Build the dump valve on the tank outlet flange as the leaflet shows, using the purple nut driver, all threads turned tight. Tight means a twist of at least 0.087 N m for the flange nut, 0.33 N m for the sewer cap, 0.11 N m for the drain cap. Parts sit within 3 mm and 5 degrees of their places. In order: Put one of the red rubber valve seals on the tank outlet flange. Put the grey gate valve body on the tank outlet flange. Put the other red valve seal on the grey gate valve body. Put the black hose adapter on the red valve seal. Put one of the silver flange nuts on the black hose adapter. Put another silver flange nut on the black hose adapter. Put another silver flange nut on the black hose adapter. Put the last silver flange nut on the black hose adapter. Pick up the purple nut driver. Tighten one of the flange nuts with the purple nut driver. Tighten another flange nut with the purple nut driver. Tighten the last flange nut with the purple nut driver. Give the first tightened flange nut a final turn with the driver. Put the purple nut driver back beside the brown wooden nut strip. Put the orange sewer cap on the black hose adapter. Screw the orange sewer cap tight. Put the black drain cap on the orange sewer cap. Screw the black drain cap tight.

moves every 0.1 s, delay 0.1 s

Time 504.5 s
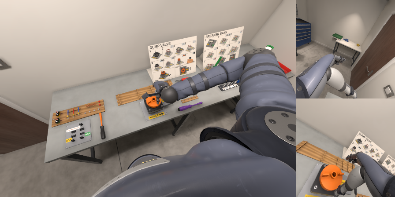C557 R513642349495599515486485598096t515488623i521606624m504606625r487607622l472605602e593566327 L374538276435554554564500577096t515512623i521394624m504394625r487393622l472396602e395487202 E478557

hold
B500500498
B500500494
B500500486
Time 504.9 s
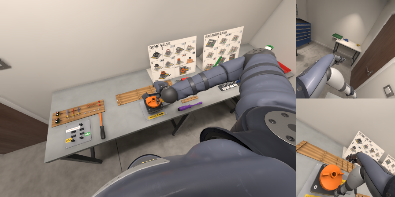C557 R513642349495599515486485598096t515488623i521606624m504606625r487607622l472605602e593566327 L374538276435554554564500577096t515512623i521394624m504394625r487393622l472396602e395487202 E478557

B500500478
R502500500 B500500471
L502499501 B500500465
B500500458
